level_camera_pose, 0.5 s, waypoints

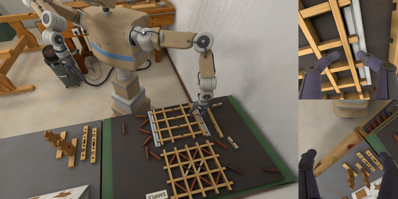R -461 543 614, 0 100 0, 84 0 -54, 126, tips 0 -74 146, 0 74 147. L 298 818 487, 0 100 -2, 100 0 -2, 35, tips 0 26 145, 0 -25 147. Base. Camera 881, -3 79 61, 100 4 0
R385636404500600500584500446126t500500500i500500500 L574704372500600498600500498035t500500500i500500500 B500500500

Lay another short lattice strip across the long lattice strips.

R385636403 L576703365499600499561500421042t500504500i500496500
